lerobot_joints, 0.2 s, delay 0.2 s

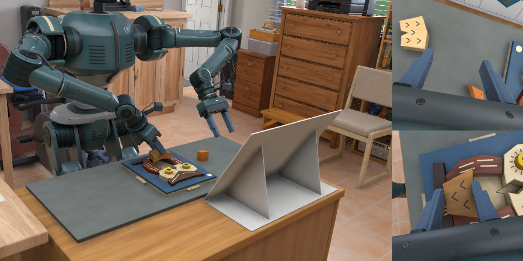R joints 89 34 -114 106 -80 31 -28, 411 3 79, 0 62 -78, 100 0 0, 39. L joints 97 56 -118 124 -142 64 91, 487 230 122, 63 5 -78, 8 -100 0, 66. Torso joints 421. Base. Camera 1456 -781 633, -69 63 -35, 65 76 7
{"right_j1.pos": 88.9, "right_j2.pos": 33.6, "right_j3.pos": -114.0, "right_j4.pos": 106.2, "right_j5.pos": -79.6, "right_j6.pos": 30.5, "right_j7.pos": -28.3, "right_grip.pos": 35, "left_j1.pos": 97.5, "left_j2.pos": 55.6, "left_j3.pos": -118.1, "left_j4.pos": 124.5, "left_j5.pos": -141.6, "left_j6.pos": 64.4, "left_j7.pos": 91.2, "left_grip.pos": 60, "t1.pos": 420.8, "forward.pos": 0.0, "left.pos": 0.0, "turn_left.pos": 0.0}

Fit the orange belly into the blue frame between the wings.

{"right_j1.pos": 88.8, "right_j2.pos": 33.6, "right_j3.pos": -114.0, "right_j4.pos": 106.2, "right_j5.pos": -79.6, "right_j6.pos": 30.5, "right_j7.pos": -28.4, "right_grip.pos": 26, "left_j1.pos": 95.5, "left_j2.pos": 55.0, "left_j3.pos": -117.6, "left_j4.pos": 112.0, "left_j5.pos": -139.1, "left_j6.pos": 66.3, "left_j7.pos": 96.8, "left_grip.pos": 60, "t1.pos": 421.1, "forward.pos": 0.0, "left.pos": 0.0, "turn_left.pos": 0.0}
